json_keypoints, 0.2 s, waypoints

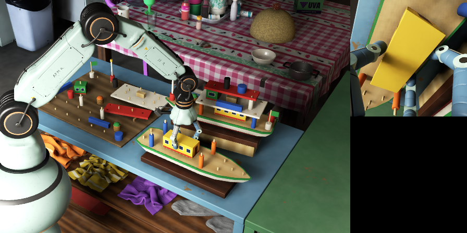R 402 -343 107, 0 0 -100, 100 1 0, 58, tips 0 -45 147, 27 21 145, -26 21 145. Base. Camera -726 -1010 1124, 70 43 -57, 54 -84 3
{"arm": {"points": [402.4, -343.2, 227.2, 362.8, -343.8, 107.3, 441.3, -342.9, 107.0], "thumb": [0.0, -44.5, 146.9], "index": [26.6, 20.6, 145.2], "middle": [-26.5, 20.6, 145.1]}, "base": [0.0, 0.0, 0.000]}

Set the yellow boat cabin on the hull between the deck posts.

{"arm": {"points": [402.3, -343.2, 227.0, 350.9, -344.0, 107.1, 453.1, -342.8, 106.9], "thumb": [0.0, -52.6, 146.9], "index": [41.3, 25.6, 146.3], "middle": [-41.1, 25.6, 146.1]}, "base": [-0.1, 0.0, 0.000]}
